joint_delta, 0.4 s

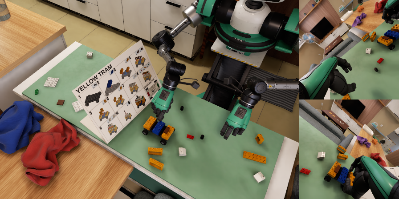R joints 67 27 -47 88 34 -84 39, 642 -127 126, 0 1 -100, 100 1 0, 11, tips 17 29 107, 17 66 108, 6 43 74, -9 40 65, -21 39 59. L joints 97 48 -87 105 58 -70 59, 579 139 145, 0 -1 -100, -100 6 0, 39, tips 15 -20 125, 24 -74 126, 6 -74 126, -10 -40 66, -21 -39 59. Torso joints 218. Base. Camera 1200 142 1017, -53 -33 -78, -53 85 0

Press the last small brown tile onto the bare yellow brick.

R504609567653600405484514t499491500i499509500m500500500r500501500l500500500 L500500500500499500500499t500499499i500500500m500500499r500500500l500500500 B500500500
